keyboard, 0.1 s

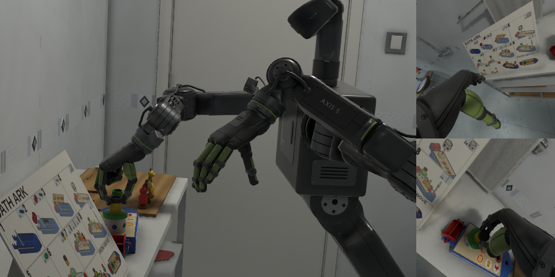R -190 492 1573, -1 100 -2, -99 -1 -10, 19, tips 12 27 123, 25 61 125, 5 61 125, -10 43 56, -22 42 51. L 55 345 1255, 0 100 0, 91 0 42, 96, tips 15 12 123, 21 -106 124, 4 -106 125, -13 -107 122, -28 -104 102. Base. Camera 613, 1 21 98, 100 -6 0

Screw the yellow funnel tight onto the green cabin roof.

R> e1 x15 L> s1
